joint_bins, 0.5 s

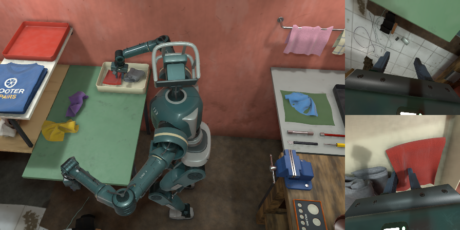R joints 76 76 -94 85 81 -64 -80, 463 -515 824, 18 -8 -98, 98 4 17, 29. L joints 104 66 -107 99 95 -85 -48, 458 361 942, 0 0 -100, -98 -18 0, 66. Torso joints 366. Base. Camera -42 918 2274, 6 -61 -79, -100 -8 -1

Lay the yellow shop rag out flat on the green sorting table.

133 134 131 136 128 114 128 68 128 128 128 128 128 128 128 153 128 128 128 128
